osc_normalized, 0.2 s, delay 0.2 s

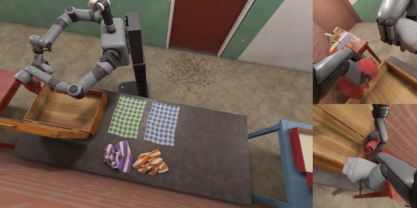R 645 53 980, 0 1 -100, 57 82 1, 21, tips 16 27 123, 25 63 124, 6 65 124, -14 58 121. L 713 194 980, -1 0 -100, -82 57 1, 19, tips 17 -27 124, 25 -63 125, 6 -63 125, -13 -57 121. Base. Camera -102 924 1999, -9 -38 -92, -99 16 3

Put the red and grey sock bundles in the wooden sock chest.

[0.000, 0.000, 0.000, 0.000, 0.000, 0.000, 0.59, 0.000, 0.000, 0.000, 0.000, 0.000, 0.000, 0.000, 0.000, 0.000, 0.000, 0.000, 0.000, 0.000, 0.000, 0.000, 0.000, 0.000, 0.000, 0.68, 0.000, 0.000, 0.000, 0.000, 0.000, 0.000, 0.000, 0.000, 0.000, 0.000, 0.000, 0.000, 0.043, 0.001, 0.043]
